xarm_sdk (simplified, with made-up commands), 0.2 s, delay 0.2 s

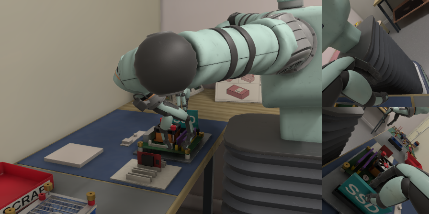R 353 -196 89, -9 4 -99, 10 99 3, 3, tips 13 31 105, 20 47 106, 5 47 105. L 275 218 132, -1 0 -100, 87 50 -1, 25, tips 12 -21 104, 20 -58 105, 6 -58 105. Base. Camera 82 979 449, 28 -92 -27, -96 -29 0
right.set_servo_cartesian([353.1, -196.3, 89.4, 178.3, -5.5, 174.4])
right.set_gripper_position(32)
right.move_thumb(12.9, 31.0, 104.6)
right.move_index(19.9, 46.6, 105.7)
right.move_middle(5.4, 46.8, 105.1)
left.set_servo_cartesian([274.6, 218.5, 131.9, -179.4, -0.2, 119.9])
left.set_gripper_position(261)
left.move_thumb(12.3, -20.8, 104.1)
left.move_index(20.3, -58.1, 105.3)
left.move_middle(5.9, -58.2, 105.2)
base.move(0.0, 0.0, 0.0)

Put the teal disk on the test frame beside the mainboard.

right.set_servo_cartesian([351.3, -196.7, 86.8, 178.0, -2.3, 174.4])
right.set_gripper_position(5)
right.move_thumb(13.8, 38.8, 102.3)
right.move_index(19.3, 43.0, 104.1)
right.move_middle(4.7, 43.9, 104.3)
left.set_servo_cartesian([274.4, 218.5, 132.0, -179.4, -0.2, 119.9])
left.move_thumb(12.3, -20.6, 104.1)
left.move_index(20.8, -57.8, 104.9)
left.move_middle(5.8, -58.3, 105.2)
